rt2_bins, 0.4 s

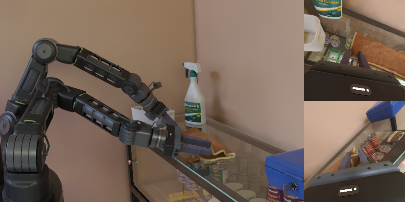R 637 -256 40, 91 -31 -27, -39 -83 -39, 30. L 658 67 32, 65 0 -76, 8 -99 7, 28. Camera -9 -1569 490, 33 93 -19, 94 -34 -6

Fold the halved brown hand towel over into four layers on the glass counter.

0 122 127 136 128 128 128 185 125 129 138 128 128 128 190
